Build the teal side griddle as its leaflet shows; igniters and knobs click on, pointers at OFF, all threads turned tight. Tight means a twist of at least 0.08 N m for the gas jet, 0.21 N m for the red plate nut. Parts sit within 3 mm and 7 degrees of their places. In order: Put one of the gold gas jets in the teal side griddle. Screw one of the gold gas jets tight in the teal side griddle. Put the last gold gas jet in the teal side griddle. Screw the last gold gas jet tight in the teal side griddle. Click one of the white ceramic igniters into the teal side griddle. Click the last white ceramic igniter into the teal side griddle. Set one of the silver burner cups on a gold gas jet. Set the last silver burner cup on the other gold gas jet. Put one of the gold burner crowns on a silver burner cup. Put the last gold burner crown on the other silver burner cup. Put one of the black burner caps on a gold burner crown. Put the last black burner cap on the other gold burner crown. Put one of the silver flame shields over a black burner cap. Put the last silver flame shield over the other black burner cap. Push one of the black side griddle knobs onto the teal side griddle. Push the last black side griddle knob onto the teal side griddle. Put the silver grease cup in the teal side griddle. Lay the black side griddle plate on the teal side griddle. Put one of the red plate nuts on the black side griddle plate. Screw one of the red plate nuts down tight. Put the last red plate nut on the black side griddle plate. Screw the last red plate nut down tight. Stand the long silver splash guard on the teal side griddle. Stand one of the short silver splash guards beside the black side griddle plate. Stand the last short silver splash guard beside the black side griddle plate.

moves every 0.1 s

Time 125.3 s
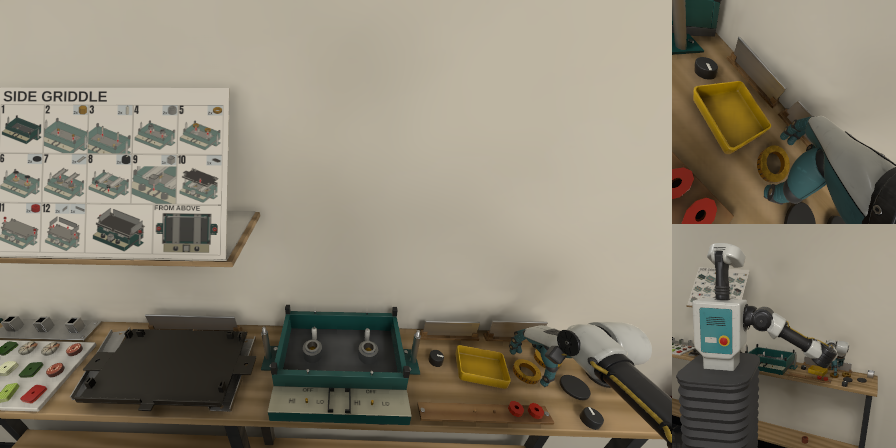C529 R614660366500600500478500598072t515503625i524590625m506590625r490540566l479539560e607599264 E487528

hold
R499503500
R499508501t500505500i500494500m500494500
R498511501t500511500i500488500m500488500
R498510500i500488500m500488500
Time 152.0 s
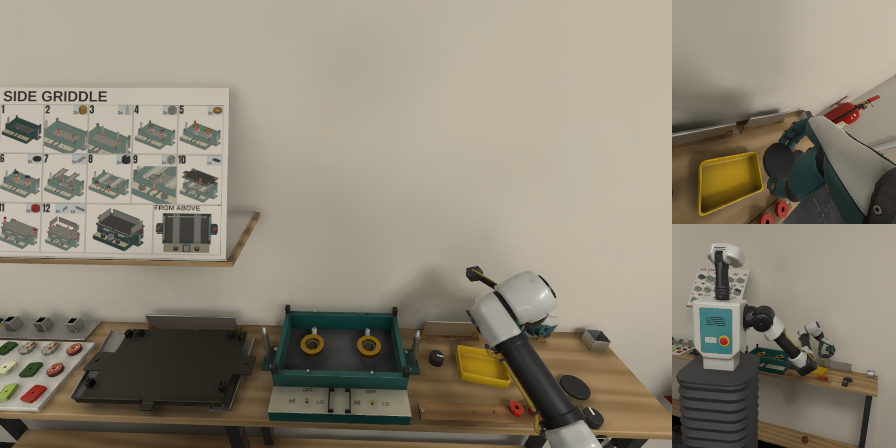C529 R595634366502600502581497558051t515513624i523579625m506580625r490542556l478541551e584619275 E487528

R442485510499512501500
R441489511499513501500
R441493510499513501500
R441496509499512500500
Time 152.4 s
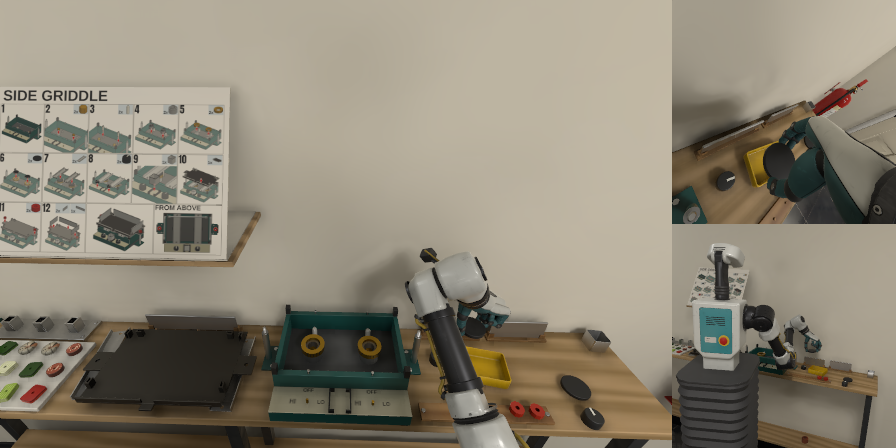C529 R572631370501600501590499543051t515513624i523579625m506580625r490542556l478541551e554624289 E487528

R441498507500511500500
R442501505500509500500
R442504504500508501500
R442506503500506501500t500515498i500491499r500501499l500501500
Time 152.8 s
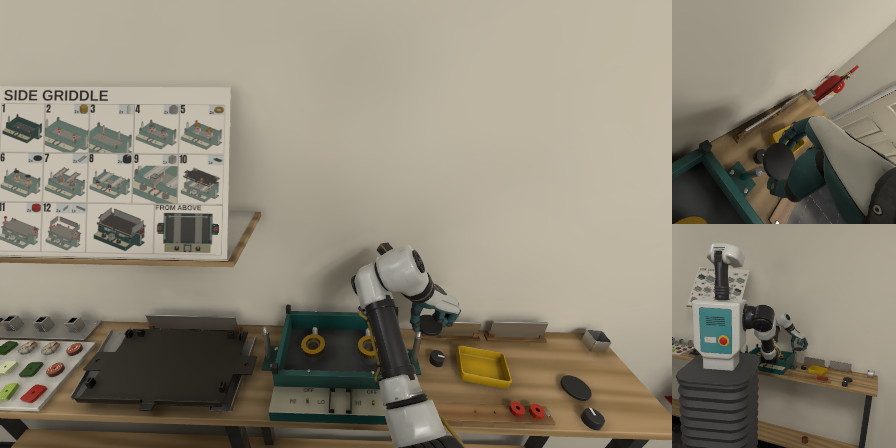C529 R549632373500600500595500531051t515513624i523579625m506580625r490542556l478541551e530622293 E487528

R442507503500505500500
R442508503500505500500
R443512503500505501500
R448519502500504501500
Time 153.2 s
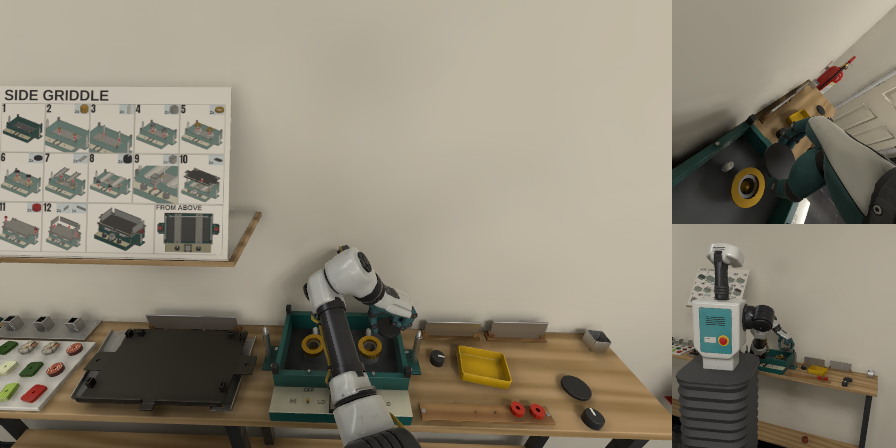C529 R526637375500600500597500525051t514513624i524579625m506580625r490543556l478542551e513617293 E487528

R463525500500503501500
R479528499
R493521499
R498510499
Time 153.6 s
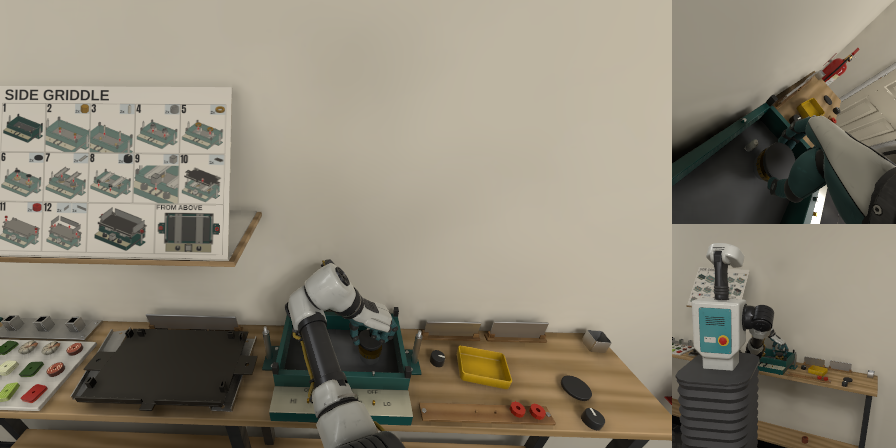C529 R519647375499600500597500523051t514513624i524579625m506580625r490543556l478542551e508616292 E487528

R500500499501500500500
R499498499
R499498499
hold
hold
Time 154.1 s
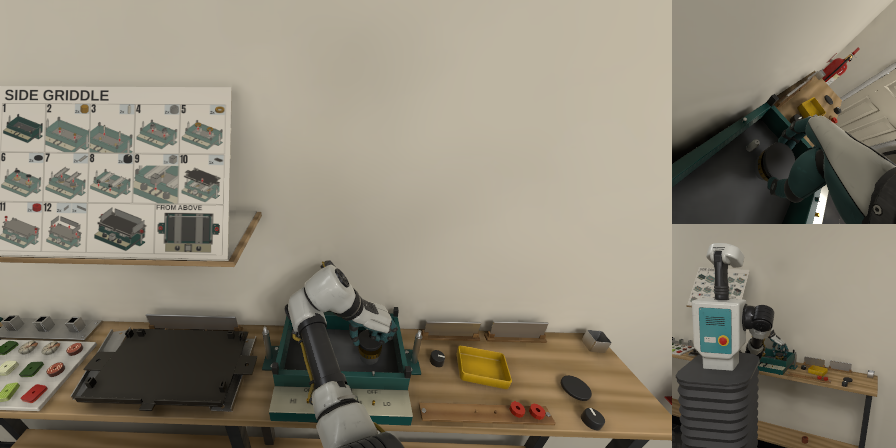C529 R519648375499600501597500523051t514513624i524579625m506580625r490543556l478542551e508616291 E487528

hold
R500498498499500500500
R500499498499500501500t502515499i498491499
R500501499499500501500
R500503499
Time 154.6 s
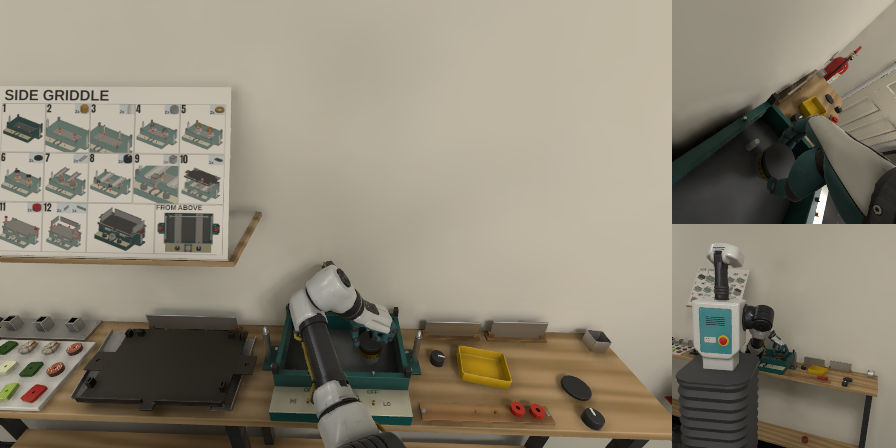C529 R519649375498600499597502523051t515513625i523579625m506580625r490543556l478542551e509616292 E487528

R500504499
R499504498
R499504498
R499505499
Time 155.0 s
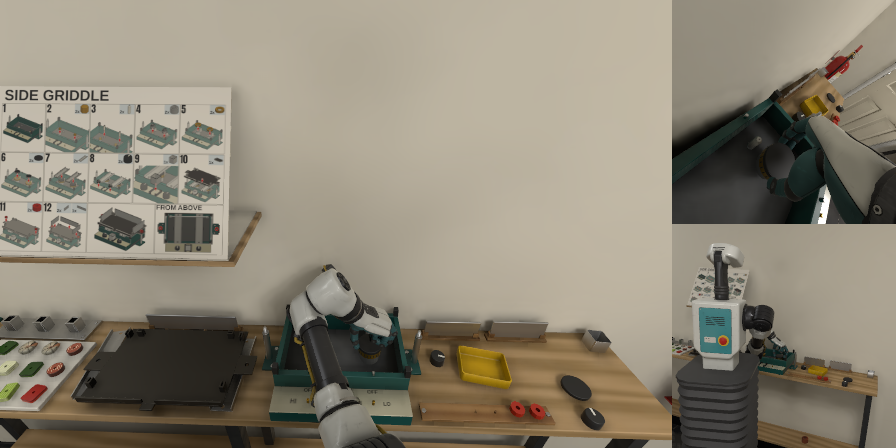C529 R519651375499600500597501523051t515513625i523579625m506580625r490543556l478542551e509616291 E487528

hold
R499498499
hold
hold
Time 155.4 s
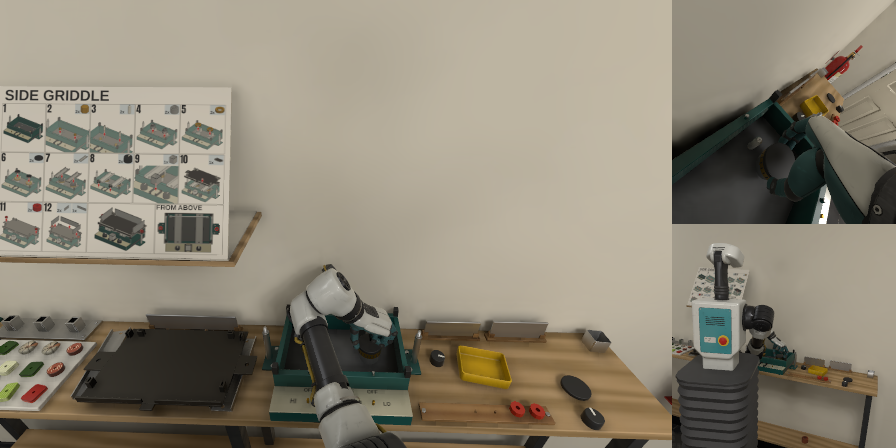C529 R519651375499600499597501523051t515513625i523579625m506580625r490543556l478542551e509616292 E487528

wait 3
Rt501513498i500493499m500495499
Rt500505500i500497500m500498500
Rt500499500i500501500m500501500
Rt500497500i500503500m500503500
Rt500496500i500505500m500505500
Rt500492500i500508500m500508500r500499504l500499503
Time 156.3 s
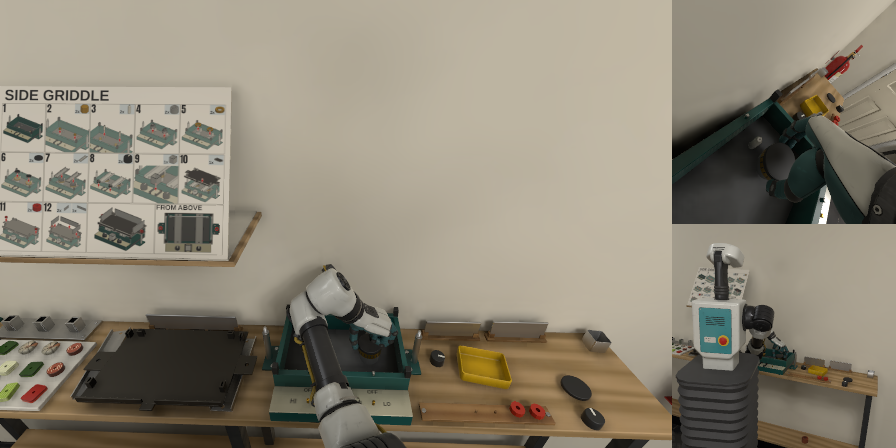C529 R519651375499600499597502523060t515509625i524584625m506584625r490543556l478542551e509616292 E487528

Rt500494500m500506500
Rr500498507l501498506
Rl500499503
Rr500500503l500500503
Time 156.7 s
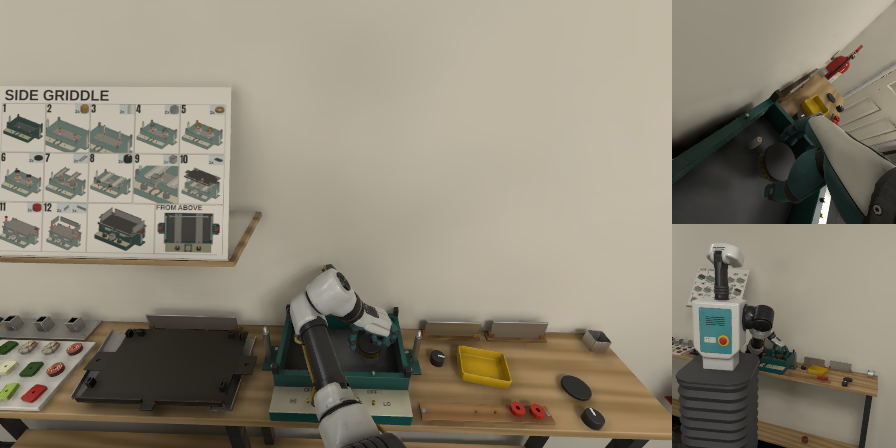C529 R519651375498600499597502523070t515504625i524589625m506589625r490541563l478540557e509616292 E487528

Rr500500502l500500502
Rt500501500r500500502
hold
Rr500500501l501500501
R500493498t500499500i500501500m500502500
R500480498
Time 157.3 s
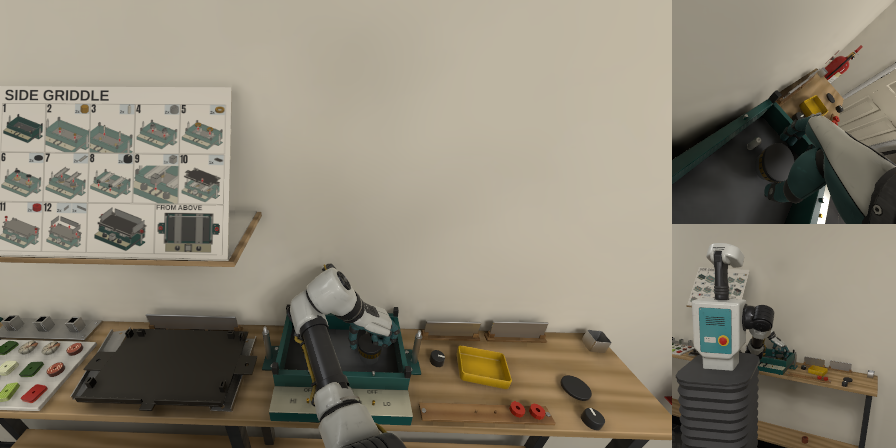C529 R519649375499600499597502522070t515504625i524589625m506590625r490541566l479540559e509616291 E487528

R504465498i500501500m500501500l500499501
R513454497500499500500
R526456495500497500500
R539468493500495500500
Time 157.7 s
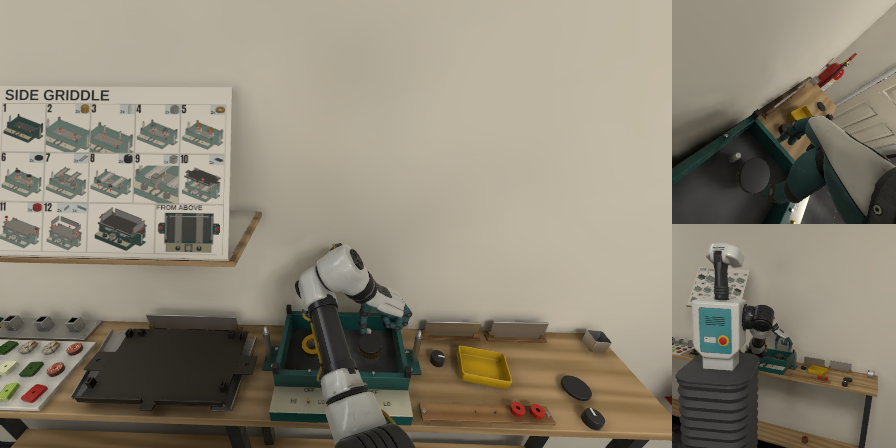C529 R526634374498600499597502525071t515504625i524590625m506590625r490541566l479539560e511615294 E487528

R550483491500493499500
R554494490500493499500
R555501489500493499500
R556503489500493500500
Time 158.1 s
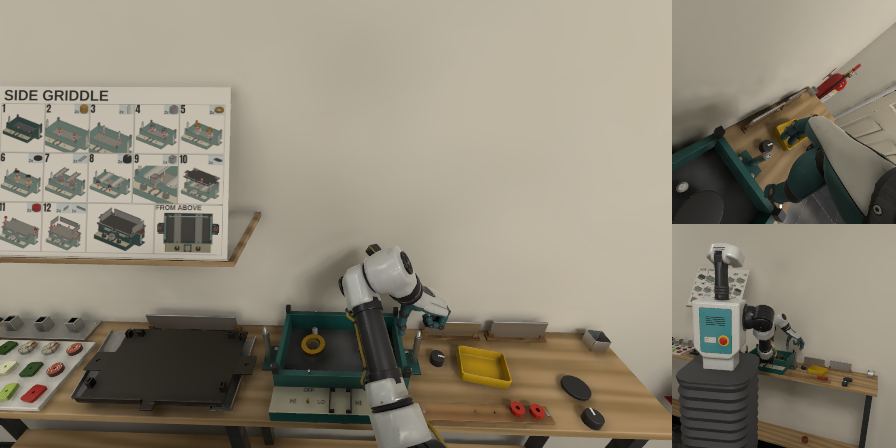C529 R548632370499600499594501535071t515504625i524590625m506590625r490541566l479539560e525622292 E487528

R556504490500493500500
R555505490501493500500
R554507490501493499500
R554508489500493499500
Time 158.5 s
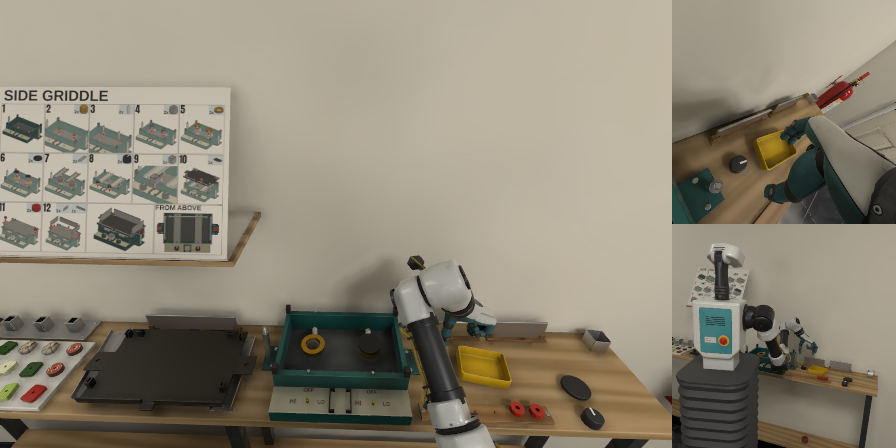C529 R570635366499600500590501544071t515504625i524590625m506590625r490541566l479539560e547627287 E487528

R554509490500493499500
R554511490500493500500
R554512490501493500500
R553513490501494500500
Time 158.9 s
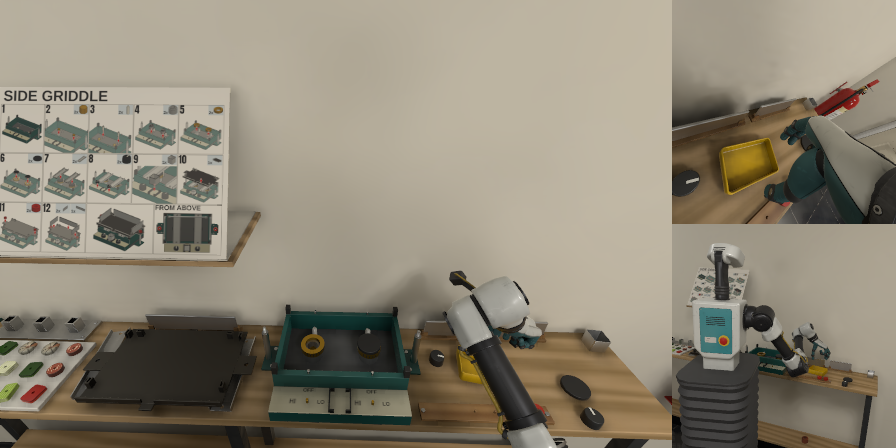C529 R592641363499600500585501553071t515504625i524590625m506590625r490541566l479539560e574625277 E487528

R553515490501494500500
R552516490500493500500
R552517490500493499500
R552517490501494499500
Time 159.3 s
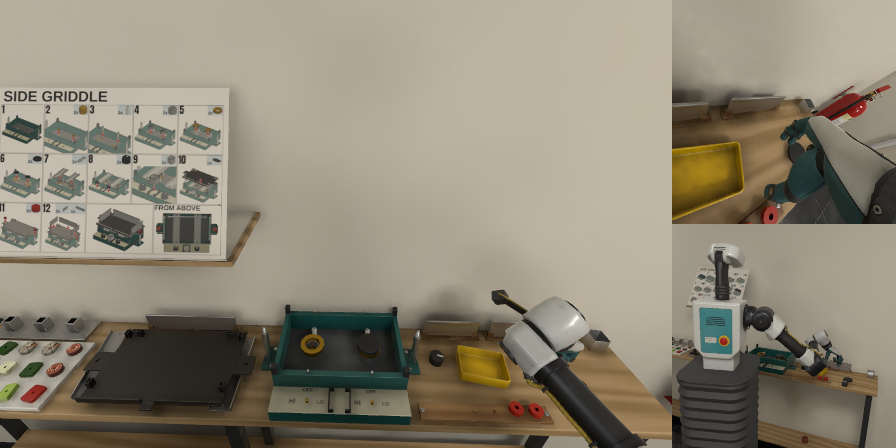C529 R613648359500600499580500560071t515504625i524590625m506590625r490541566l479539560e597612265 E487528

R552518490501494500500
R552518491500493500500
R546518492500494500500
R533518494501496499500
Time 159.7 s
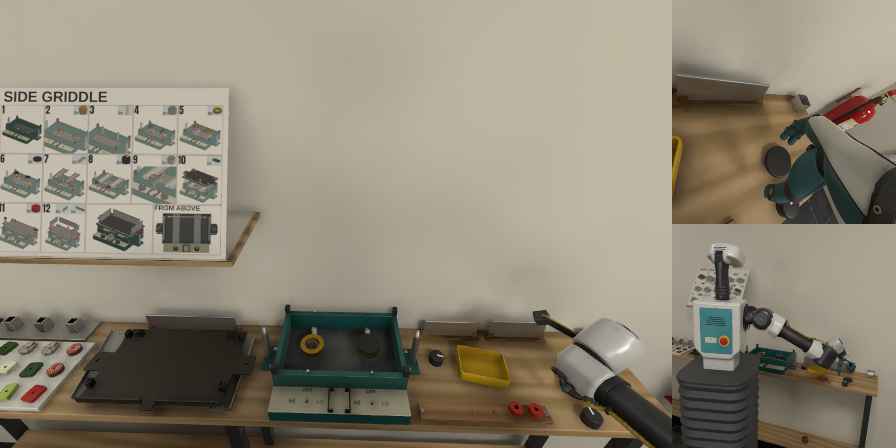C529 R633656356499600499574501567071t515504625i524590625m506590625r490541566l479539560e609598258 E487528

R519515496501497499500
R508509498
R502502499
hold
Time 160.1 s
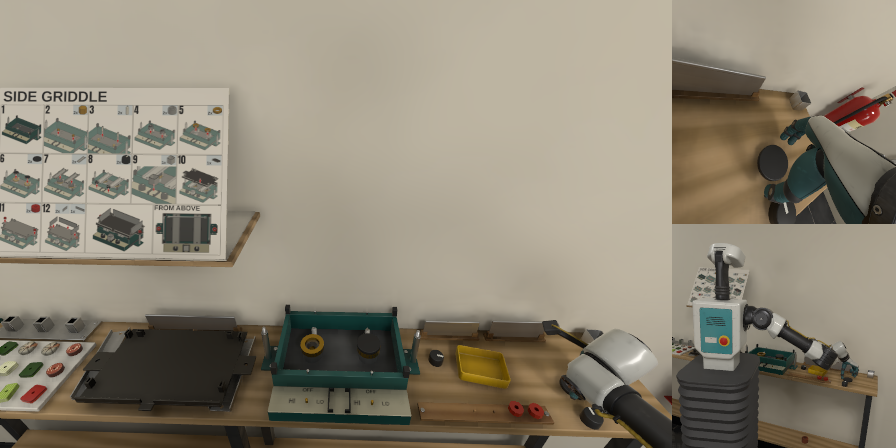C529 R636660355500600500573500568071t515504625i524590625m506590625r490541566l479539560e609599257 E487528

hold
hold
R500504501
R500509502t500504500i500494500m500494500
R499512501t500510500i500488500m500488500
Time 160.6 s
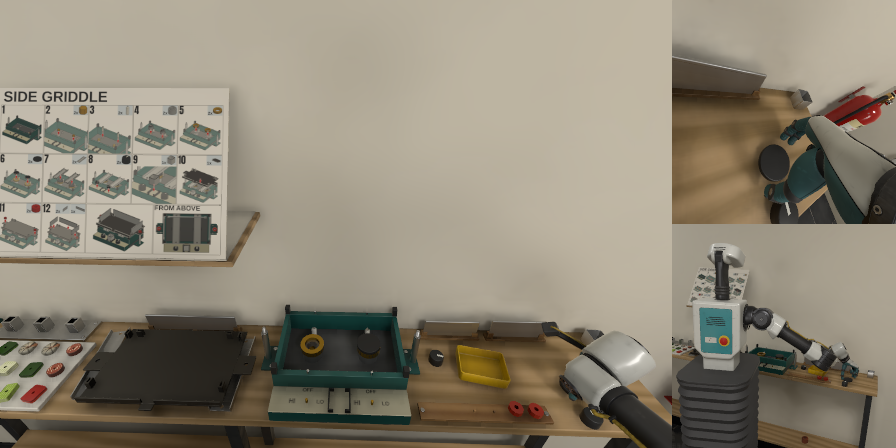C529 R637662356500600500573500568069t515505625i524588625m506589625r490541566l479539560e607601258 E487528

R499509500500500500500t500510500i500488500m500488500
R499505500t500510500i500494500m500494500
Rt500499500i500499500m501500500
Rt500505499i499498499m500498499r500500499l500500499
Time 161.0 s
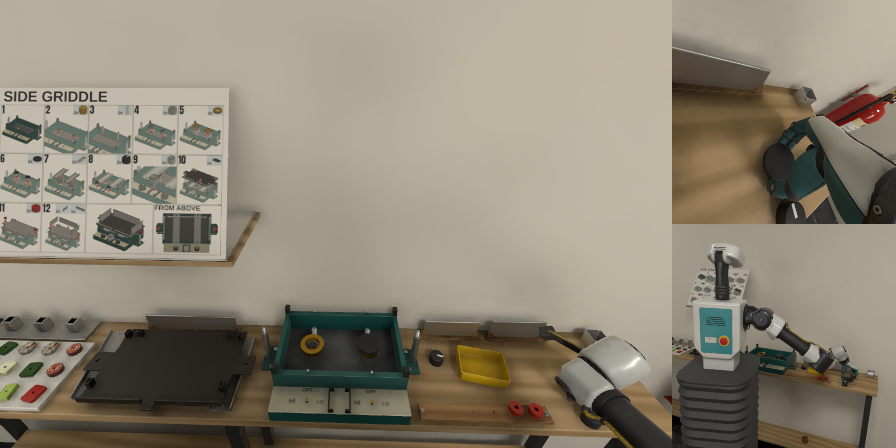C529 R637665356500600500573500568054t515511625i524580626m506580625r490541566l479539560e605604259 E487528

Rt501511499i499495499m500495499r500500497l501500497
Rt501514499i499493500m500493499
Rt501513499i500494500m500494499r500500497l501501497
Rt501515498i500491499m500492499r500500497l501500497
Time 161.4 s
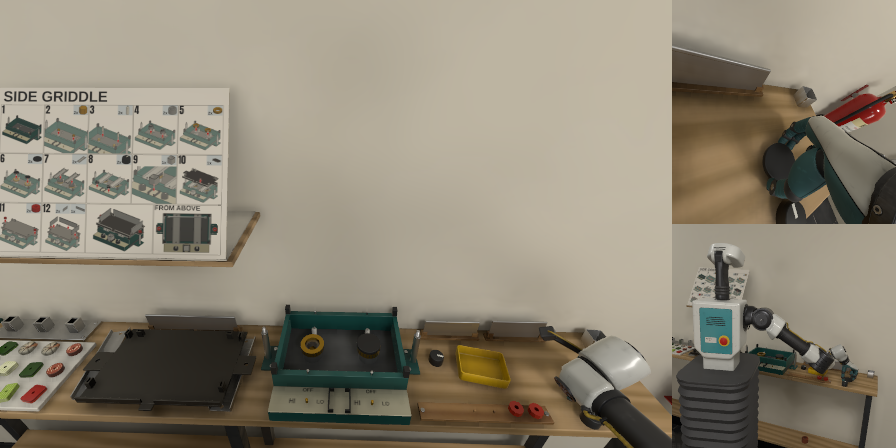C529 R637665356500600500573500568052t515512625i524579626m506579625r490541562l479539556e605605259 E487528

Rl500500498
Ri499492499r500500497l500500498
R493494501500502500500
R482485504500504500500r499501497l500501498
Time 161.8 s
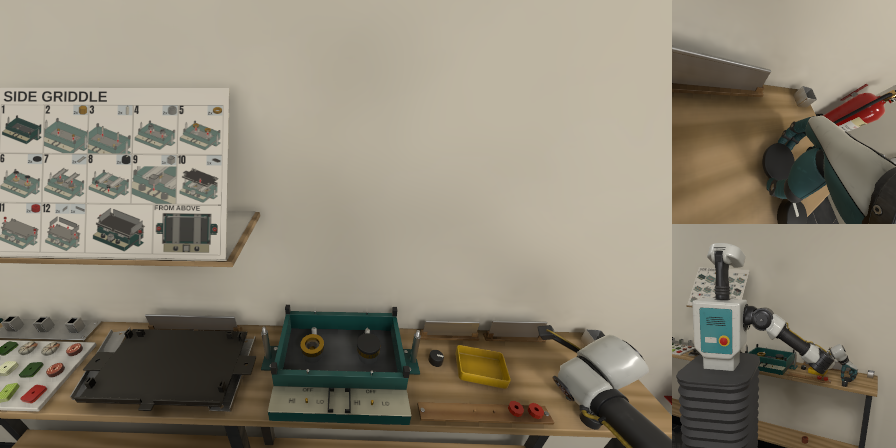C529 R635664356500600500574500567051t515512624i524578625m506578625r491540559l479539554e605605259 E487528

R469475508500507500500
R460468510500509500500
R456465512500511500500r500501499l500501499
R454463513500511500500
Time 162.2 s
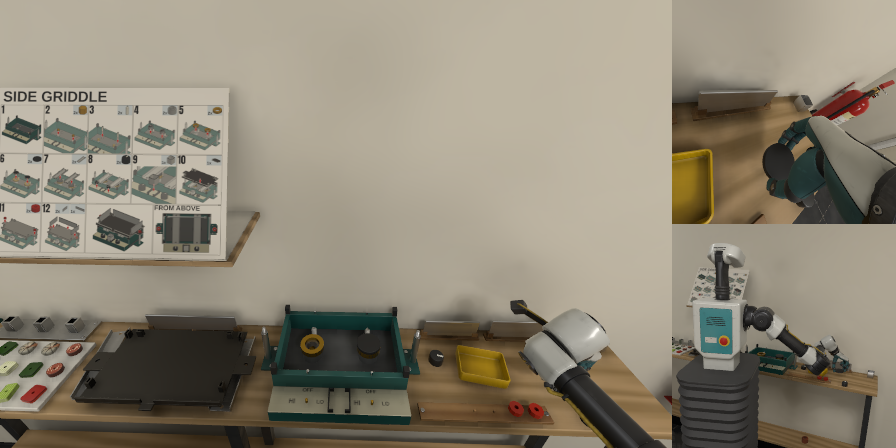C529 R620652361500600500582500557051t515512624i524578625m506578625r490542557l478541552e600609263 E487528

R454464513500511500500
R454464512500511500500r500501499l500501499
R455464512499511500500
R454464512499510500500
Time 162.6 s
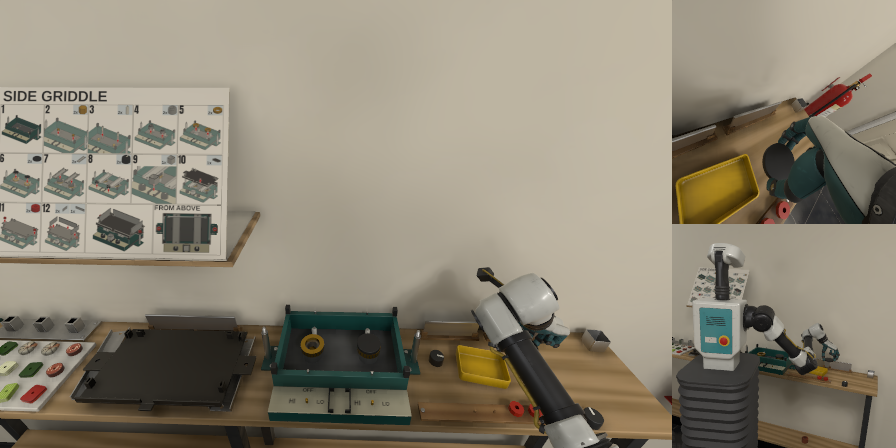C529 R602638366500600500590500543051t515512624i524578625m506578625r490543556l478542551e584618276 E487528

R458468511500509500500
R466474508500508500500
R478482505500506500500
R490490502
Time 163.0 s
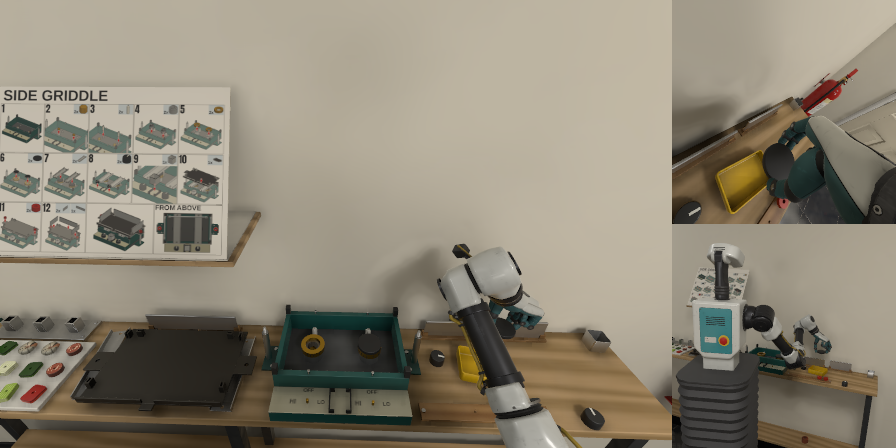C529 R591630369500600500594500534051t515512624i524578625m506578625r490543556l478542551e568620288 E487528

hold
hold
hold
B500500501
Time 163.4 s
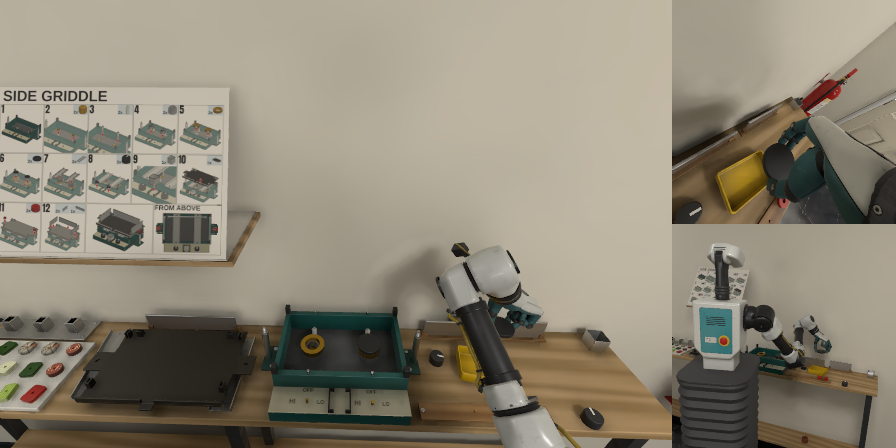C529 R591629369500600500594500534051t515512624i524578625m506578625r490543556l478542551e566620289 E487528

B499501508
B497504520
B494507535
B492509548
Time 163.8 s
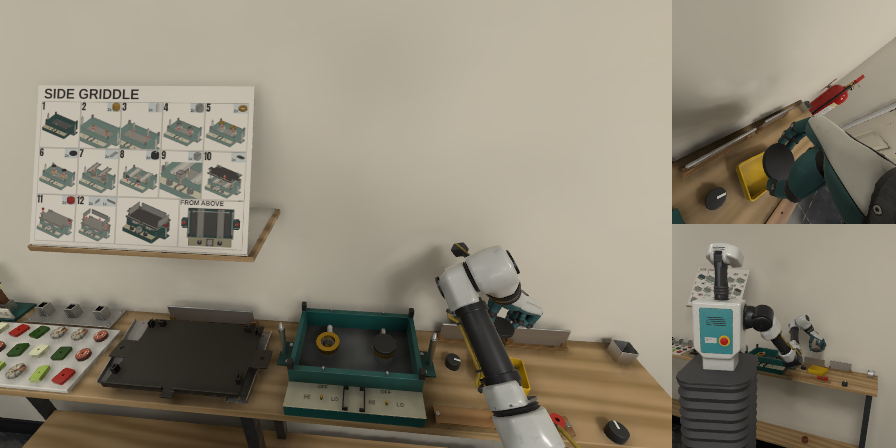C529 R590630369500600500594500534051t515512624i524578625m506578625r490543556l478542551e567620288 E487528

B490511559
B489512567
B488513572
B488513573
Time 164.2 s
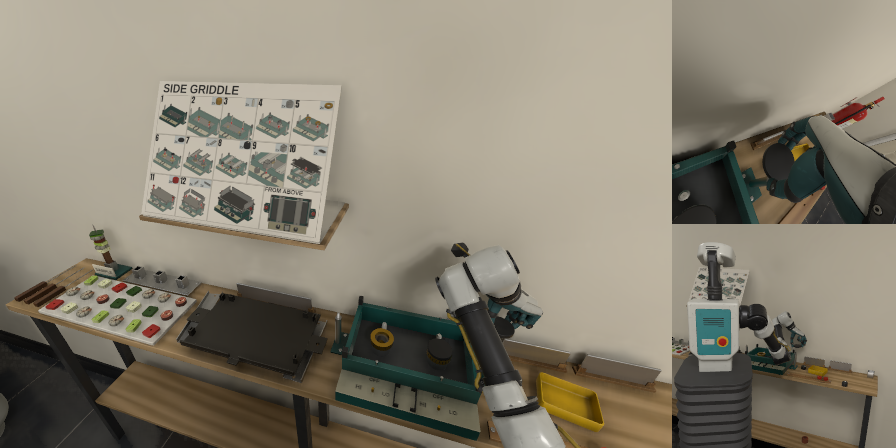C529 R591629369500600500594500534051t515512624i524578625m506578625r490543556l478542551e569620288 E487528

B488513572
B489512567
B491511559
B492509549
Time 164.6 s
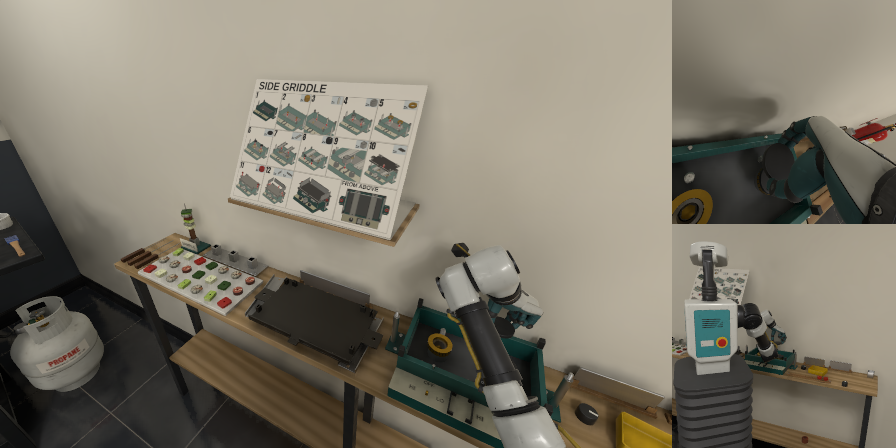C529 R591629369500600500594500534051t515512624i524578625m506578625r490543556l478542551e568620289 E487528

B494507536
B497504522
hold
hold
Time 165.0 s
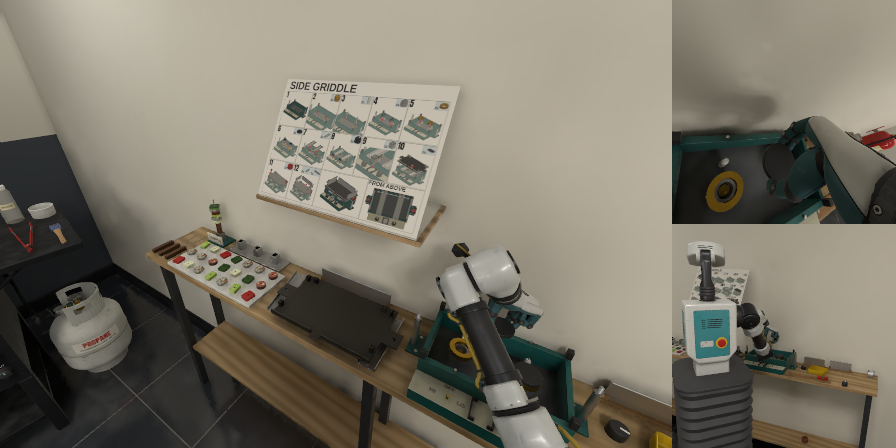C529 R591629369500600500594500534051t515512624i524578625m506578625r490543556l478542551e567620289 E487528

hold
hold
hold
E496503
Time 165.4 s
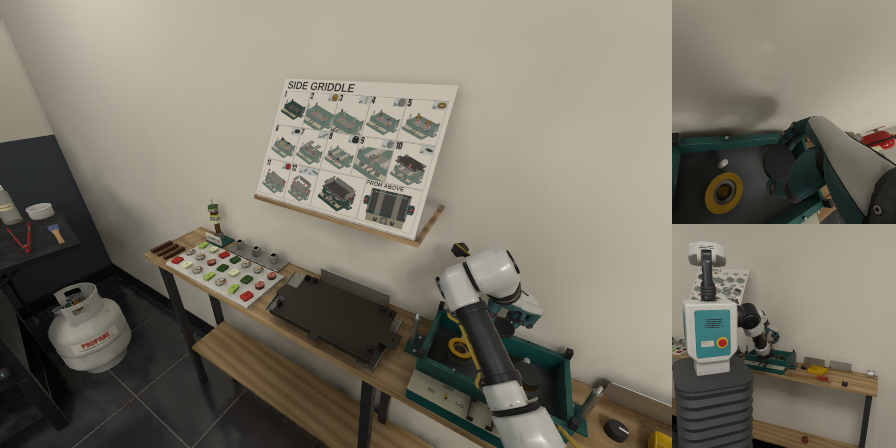C529 R591629369500600500594500534051t515512624i524578625m506578625r490543556l478542551e567620289 E487528

E478517
R500498499 E455536
E440548
E447542
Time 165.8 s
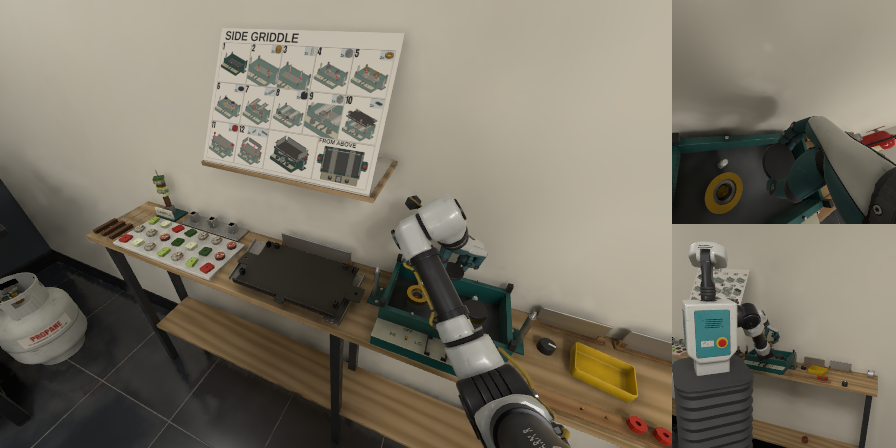C537 R564626385500600500586500551051t515512624i524578625m506578625r490543556l478542551e554617302 E477536

hold
hold
hold
hold
hold
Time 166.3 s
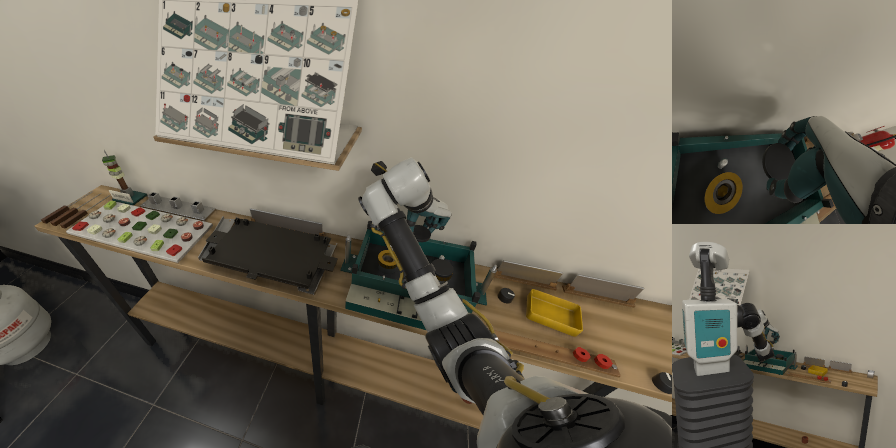C541 R551625390500600500582500557051t515512624i524578625m506578625r490543556l478542551e548615307 E472540

hold
hold
R490508498500502500500
R479519498500504500500
R468530498500507500500
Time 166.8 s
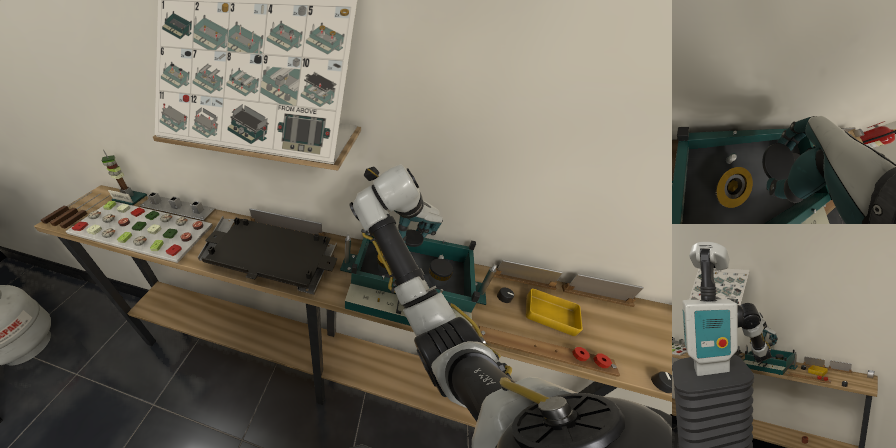C541 R546631390500600500584500554051t515512624i524578625m506578625r490543556l478542551e544617306 E472540

R465533498500508500500
R469530498500507500500
R477522498501505500500
R487511498
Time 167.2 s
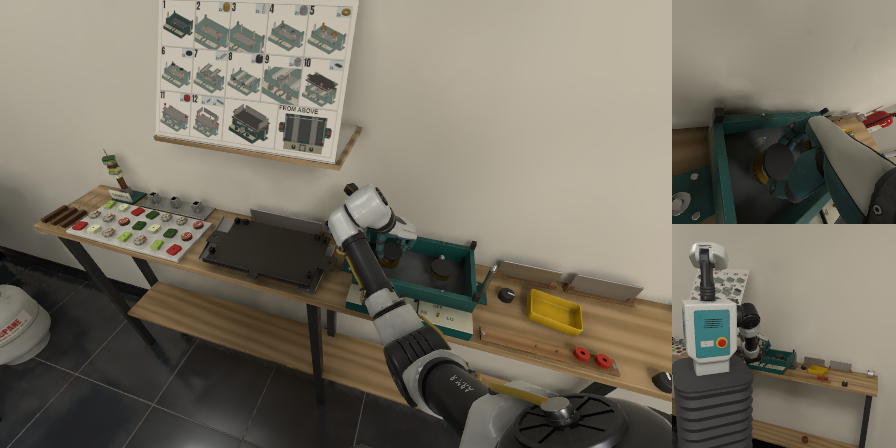C541 R535642390500600500589500547051t515512624i524578625m506578625r490543556l478542551e532620303 E472540

R495503498500501500500
R499499499
hold
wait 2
R500498498
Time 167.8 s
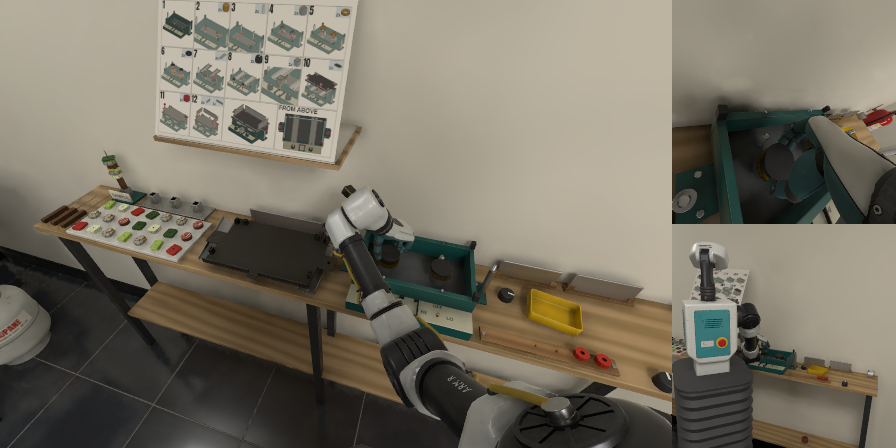C541 R535643390500600500589500546051t515512624i524578625m506578625r490543556l478542551e530620303 E472540

R501499499499500499500
R501501499
R500502499
R499504498
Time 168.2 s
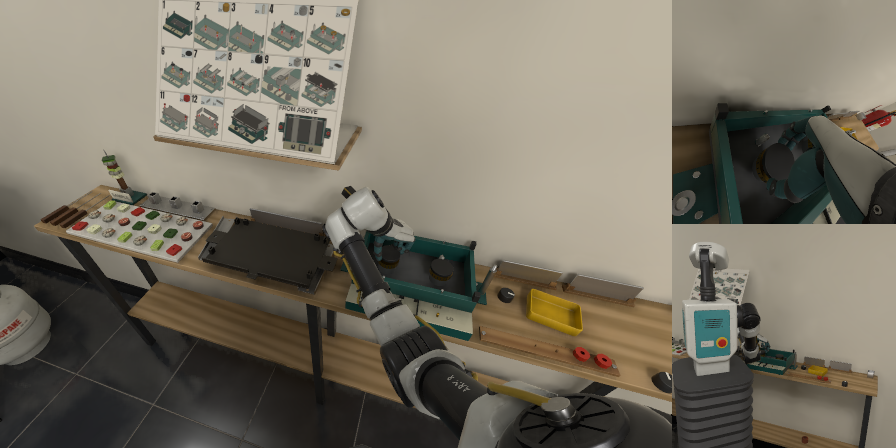C541 R535644390501600499589500546051t515512624i524578625m506578625r490543556l478542551e530620303 E472540

R500504498
R500504498
R500504499
R499502499
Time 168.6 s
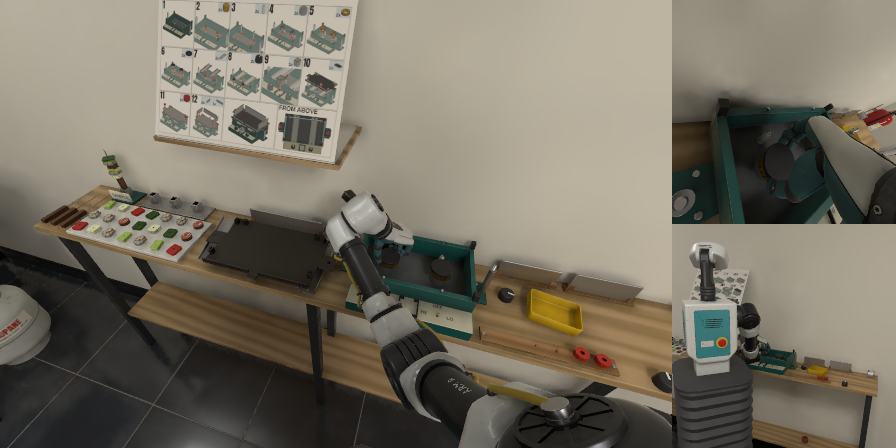C541 R535646390501600499589500546051t515512624i524578625m506578625r490543556l478542551e530620303 E472540

R499501499
R500498499
hold
hold
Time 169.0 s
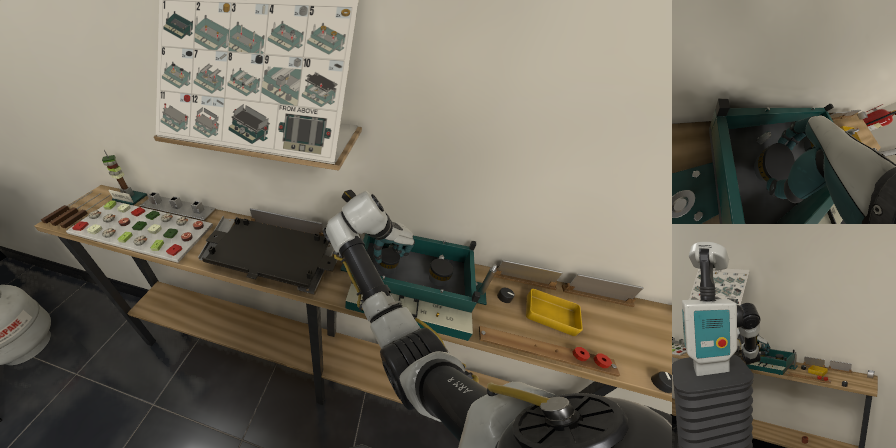C541 R535646390501600499589500546051t515512624i524578625m506578625r490543556l478542551e530620303 E472540

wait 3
R499499499t500509500i499495500m500495499
Rt500502500i500499500m500499500
Rt500498500i500502500m500502500
Rt500497500i500504500m500504500
Rt500493500i500509500m500509500r500499501l500499501
Ri500509500m500509500r500497503l500500503
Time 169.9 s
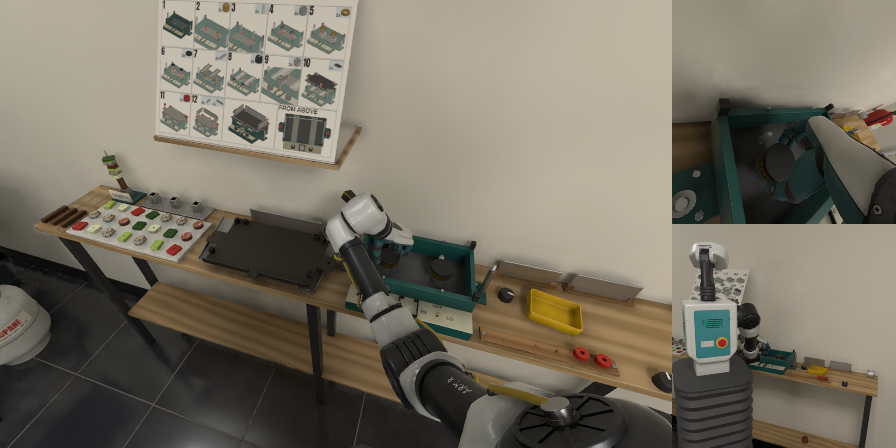C541 R535647390501600499589500546061t515507624i524583626m506583625r490542556l478542551e530620303 E472540

Rt500497500m500506500r500498506l500499504
Ri500502500m500502500l501497504
Rr500500503l501498504
Rr500500502l501499504
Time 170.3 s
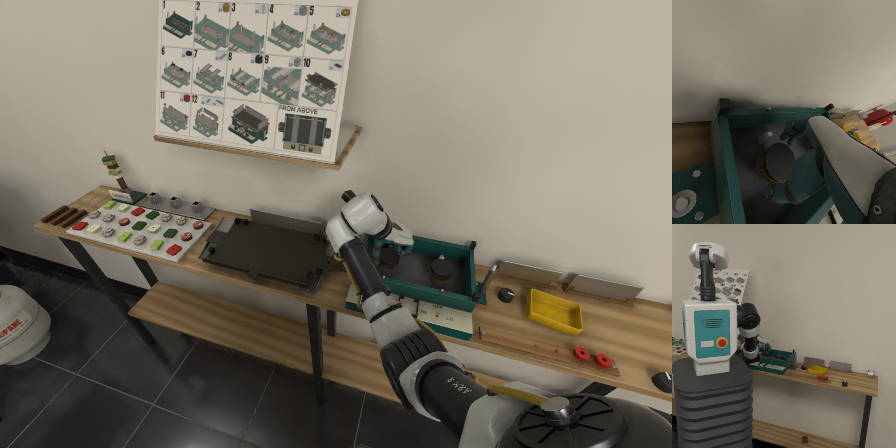C541 R535647390501600499589500546070t515504624i524589626m506589625r490540562l478539556e530620303 E472540

Rr500500502
Rr500500502
Rr500500502l500500501
R499497498t500503500i500497500m500496500r500500502
R497486497500498500500i500499500m500498500
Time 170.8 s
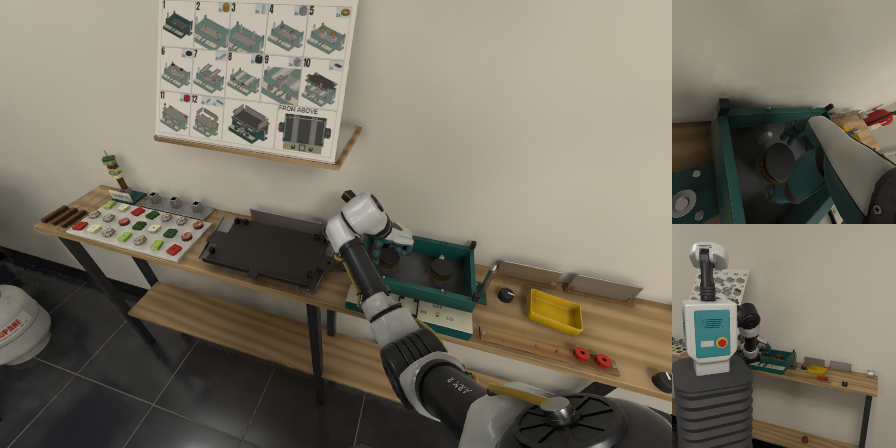C541 R535646390501600499589500546068t515505624i524588626m506588626r490540565l479539559e530620303 E472540

R493472496500496500500t500502500i500499500m500498500
R482463492501491500500t500503500i500498500m500498500
R471463486501485499500t500502500m500499500
R462465482501481499500t500504500m500498500
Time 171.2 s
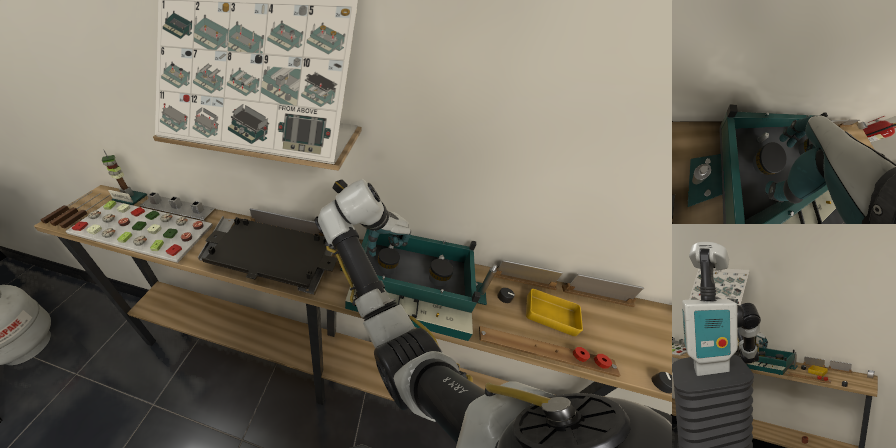C541 R528635387501600500582499557062t515508624i524586626m506585626r490540566l479539560e526620302 E472540

R459468482501480499500t500501500m500500499
R454474484501480500500t500499500
R449482487500481500500m500501500
R446494492499484500500t500499500
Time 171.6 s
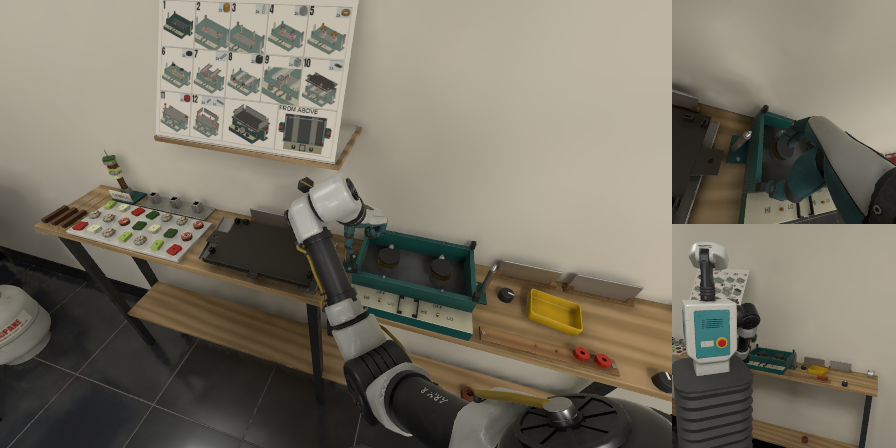C541 R511625381502600501564498577062t515509624i524586626m506585625r490540566l479539560e513621298 E472540

R445506498499486501500
R456519509499485501500
R471529519499482501500
R490539525500482501500
